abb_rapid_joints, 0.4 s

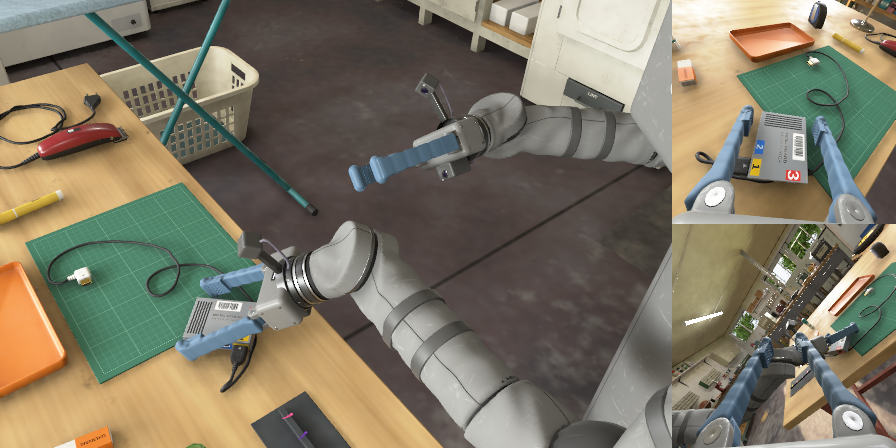R joints -37 9 13 129 -83 47 -60, 380 -194 197, 80 59 9, 48 -55 -69, 34. L joints 25 -2 -59 78 -8 -68 -98, 605 -105 22, 83 -13 -55, -14 -99 2, 94. Camera 446 449 676, -2 -75 -66, -100 2 2
T_ROB_R: MoveAbsJ [-37.1,9.1,13.2,128.6,-82.9,47.1,-59.8], vmax, fine, tool0;
T_ROB_R: g_MoveTo 34.5;
T_ROB_L: MoveAbsJ [25.2,-1.9,-58.6,78.0,-8.4,-68.5,-98.5], vmax, fine, tool0;
T_ROB_L: g_MoveTo 93.8;

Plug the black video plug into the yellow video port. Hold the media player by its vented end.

T_ROB_L: MoveAbsJ [21.8,-0.8,-56.6,90.7,-4.2,-78.3,-102.0], vmax, fine, tool0;
